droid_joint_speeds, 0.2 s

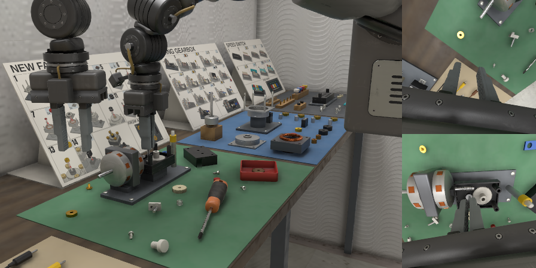R joints 104 -12 -120 70 -63 23 -14, 553 40 93, 1 0 -100, 14 -99 0, 5. L joints 112 30 -118 98 -71 17 88, 549 256 151, 0 0 -100, -92 -39 0, 30. Torso joints 748. Base. Camera 57 739 345, 45 -85 -26, -89 -46 -1

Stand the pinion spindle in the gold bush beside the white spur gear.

[0.02, 0.01, 0.01, 0.01, -0.01, 0.01, 0.00, 1.00, 0.00, 0.00, 0.00, 0.00, 0.00, 0.00, 0.00, 0.73, -0.001, 0.000, 0.000, 0.00]
